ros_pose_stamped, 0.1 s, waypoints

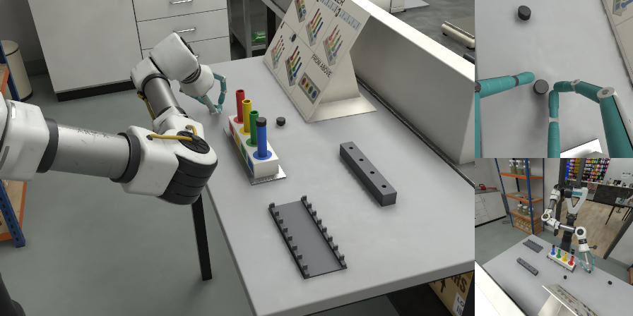R 702 175 31, 57 35 -74, 53 -85 0, 22, tips 0 -38 199, 6 3 200, -6 3 200. Base. Camera 41 -855 679, 47 68 -56, 80 -60 -6
pose: {position: {x: 0.7016, y: 0.1747, z: 0.0309}, orientation: {x: -0.898, y: -0.256, z: -0.345, w: 0.098}}
gripper: {position: 0.0218}
thumb: {thumb_x: 0.0000, thumb_y: -0.0382, thumb_z: 0.1994}
index: {index_x: 0.0057, index_y: 0.0029, index_z: 0.2000}
middle: {middle_x: -0.0063, middle_y: 0.0035, middle_z: 0.2000}
base: {forward: 0.0000, left: 0.0000, turn_left: 0.000}

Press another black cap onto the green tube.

pose: {position: {x: 0.6990, y: 0.1769, z: 0.0155}, orientation: {x: -0.898, y: -0.256, z: -0.345, w: 0.098}}
thumb: {thumb_x: 0.0000, thumb_y: -0.0384, thumb_z: 0.1995}
index: {index_x: 0.0053, index_y: 0.0029, index_z: 0.1999}
middle: {middle_x: -0.0059, middle_y: 0.0036, middle_z: 0.1998}
